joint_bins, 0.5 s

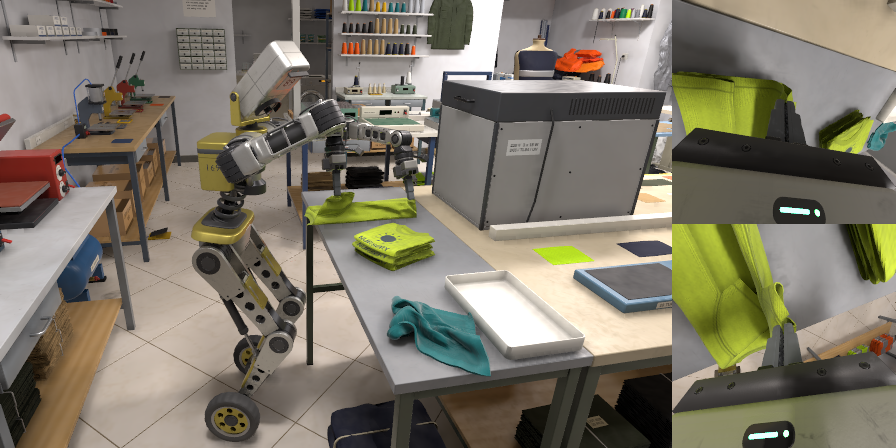R joints 119 3 -104 106 111 -91 78, 328 -10 968, 11 -33 -94, 29 -89 35, 3. L joints 91 29 -89 74 98 -67 61, 582 84 934, 21 -38 -90, 26 -87 43, 2. Torso joints 355. Base. Camera 456 -1490 1457, -8 92 -38, 100 10 2

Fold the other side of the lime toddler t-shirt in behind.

129 168 127 149 125 139 111 2 137 99 120 102 123 109 135 9 128 128 128 128
